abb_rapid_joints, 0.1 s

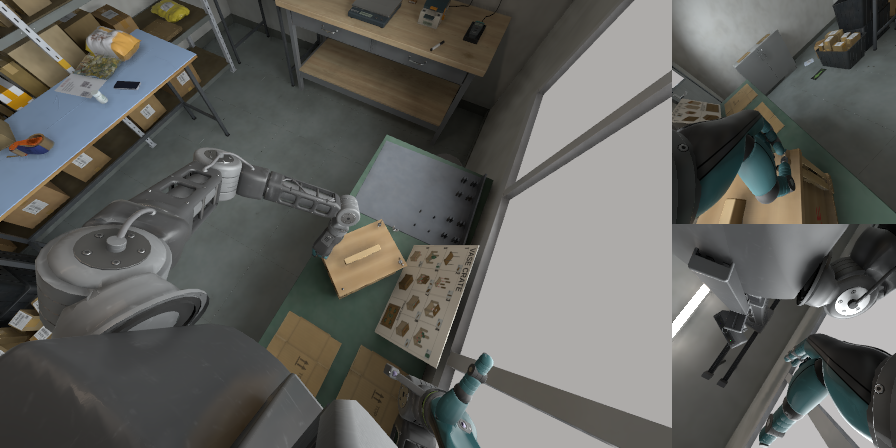R joints -37 16 -17 137 4 75 -5, 255 -161 706, 67 20 72, -68 -23 70, 96, tips 15 -12 123, 21 106 124, 4 106 125, -13 107 122. L joints 42 44 -82 92 82 -88 -131, 325 221 206, 4 -1 -100, 100 4 4, 5, tips 17 -32 107, 18 -61 108, 7 -43 74, -10 -40 66. Torso joints 675. Base. Head 45 69. Camera 200 39 1013, 26 26 -93, 71 -71 0
T_ROB_R: MoveAbsJ [-36.8,15.6,-16.7,137.0,3.6,75.4,-5.1], vmax, fine, tool0;
T_ROB_R: g_MoveTo 96.0;
T_ROB_R: Set_thumb [14.9,-12.1,123.0];
T_ROB_R: Set_index [21.1,105.7,124.2];
T_ROB_R: Set_middle [3.9,106.4,125.3];
T_ROB_R: Set_ring [-12.5,106.8,121.6];
T_ROB_L: MoveAbsJ [42.0,44.0,-81.9,92.2,81.6,-87.5,-131.2], vmax, fine, tool0;
T_ROB_L: g_MoveTo 5.2;
T_ROB_L: Set_thumb [17.2,-32.0,106.6];
T_ROB_L: Set_index [17.9,-61.1,108.0];
T_ROB_L: Set_middle [6.7,-43.3,73.9];
T_ROB_L: Set_ring [-9.7,-40.3,66.0];
Set_torso [675.1];
Set_base [0.0,0.0,0.0];
Set_head [44.9,68.8];

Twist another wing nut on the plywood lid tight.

T_ROB_R: Set_thumb [14.9,-12.0,123.1];
T_ROB_R: Set_index [21.1,105.6,124.2];
T_ROB_R: Set_middle [3.9,106.3,125.3];
T_ROB_R: Set_ring [-12.6,106.7,121.6];
T_ROB_L: MoveAbsJ [36.9,50.9,-75.5,95.1,89.8,-74.5,-111.5], vmax, fine, tool0;
T_ROB_L: Set_thumb [17.5,-31.8,106.6];
T_ROB_L: Set_index [17.9,-62.1,108.0];
T_ROB_L: Set_middle [6.7,-43.3,74.0];
T_ROB_L: Set_ring [-9.7,-40.2,65.2];
Set_head [44.8,68.7];
